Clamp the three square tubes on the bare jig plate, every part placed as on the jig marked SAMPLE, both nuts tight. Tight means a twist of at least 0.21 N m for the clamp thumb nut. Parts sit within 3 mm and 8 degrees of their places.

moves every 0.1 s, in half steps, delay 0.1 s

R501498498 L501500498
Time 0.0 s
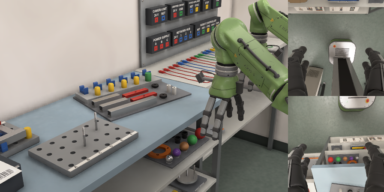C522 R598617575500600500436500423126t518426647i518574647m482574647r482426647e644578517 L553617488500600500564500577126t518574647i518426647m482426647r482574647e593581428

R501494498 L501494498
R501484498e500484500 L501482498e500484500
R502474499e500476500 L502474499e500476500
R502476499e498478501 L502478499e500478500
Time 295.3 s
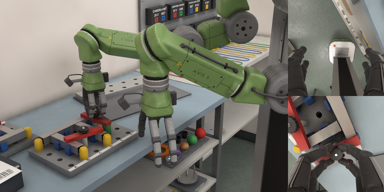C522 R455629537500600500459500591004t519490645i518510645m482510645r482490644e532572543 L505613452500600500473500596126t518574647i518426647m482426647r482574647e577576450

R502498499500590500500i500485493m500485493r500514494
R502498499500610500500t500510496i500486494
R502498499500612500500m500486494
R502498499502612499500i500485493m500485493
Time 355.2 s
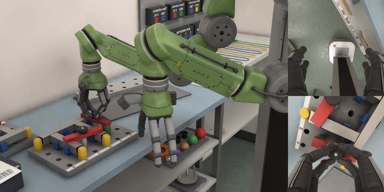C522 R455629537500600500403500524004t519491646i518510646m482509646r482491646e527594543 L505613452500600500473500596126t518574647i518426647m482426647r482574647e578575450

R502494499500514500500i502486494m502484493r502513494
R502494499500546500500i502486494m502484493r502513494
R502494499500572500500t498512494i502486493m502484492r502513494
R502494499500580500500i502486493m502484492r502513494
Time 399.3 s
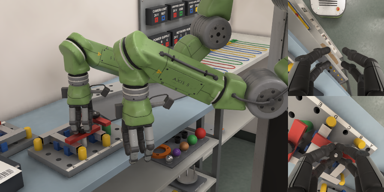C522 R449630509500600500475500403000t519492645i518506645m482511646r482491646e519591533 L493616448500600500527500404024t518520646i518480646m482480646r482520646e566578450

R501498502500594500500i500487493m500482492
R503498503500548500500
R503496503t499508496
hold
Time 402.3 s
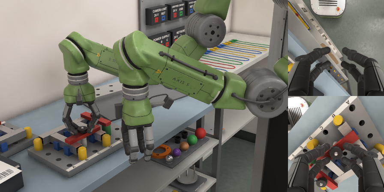C522 R449627509500600500402500481026t518480647i518522647m482520647r482479647e518591533 L493616448500600500527500404024t518520646i518480646m482480646r482520646e566578450

R510452528i500498500
R519456553i500499500
R523466577
R528476594
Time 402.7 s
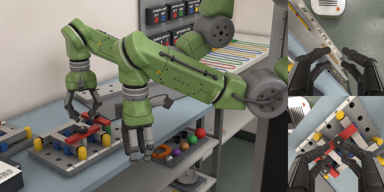C522 R452618518499600500402499481024t518480647i518520647m482520646r482481647e522584537 L493616448500600500527500404024t518520646i518480646m482480646r482520646e566578450

R529484608
R531490614
R531496616
R531498616
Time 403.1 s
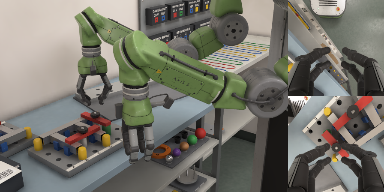C522 R458615541499600499402499481024t518480647i518520647m482520646r482481647e531581545 L493616448500600500527500404024t518520646i518480646m482480646r482520646e566578450

R531500616
R531500614
R531500608
R528500594
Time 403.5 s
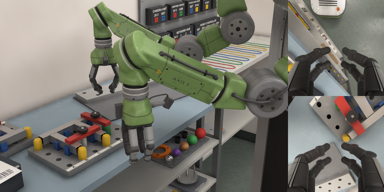C522 R464615565499600499402499481024t518480647i518520647m482520646r482481647e536580550 L493616448500600500527500404024t518520646i518480646m482480646r482520646e566578450

R524502581
R517506562
R512512544
R508508523
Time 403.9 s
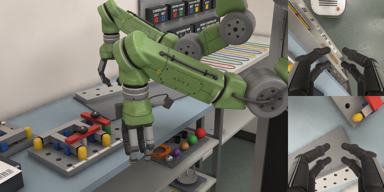C522 R469617581500600500402500481024t518480647i518520647m482520646r482481647e536581553 L493616448500600500527500404024t518520646i518480646m482480646r482520646e566578450

hold
hold
hold
R502500499
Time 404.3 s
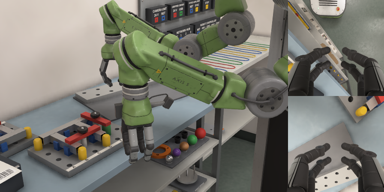C522 R469617582500600500402500481024t518480647i518520647m482520646r482481647e536581554 L493616448500600500527500404024t518520646i518480646m482480646r482520646e566578450

hold
hold
hold
hold
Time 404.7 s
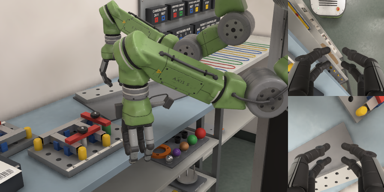C522 R469618582500600500402500481024t518480647i518520647m482520646r482481647e536581554 L493616448500600500527500404024t518520646i518480646m482480646r482520646e566578450

hold
hold
hold
hold
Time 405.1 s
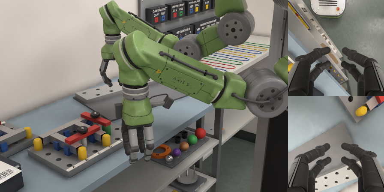C522 R469618582500600500402500481024t518480647i518520647m482520646r482481647e536581554 L493616448500600500527500404024t518520646i518480646m482480646r482520646e566578450

hold
hold
hold
hold
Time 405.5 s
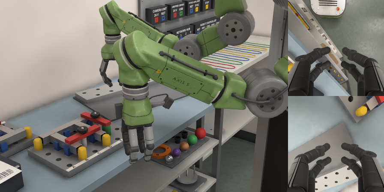C522 R469618582500600500402500481024t518480647i518520647m482520646r482481647e536581554 L493616448500600500527500404024t518520646i518480646m482480646r482520646e566578450

done
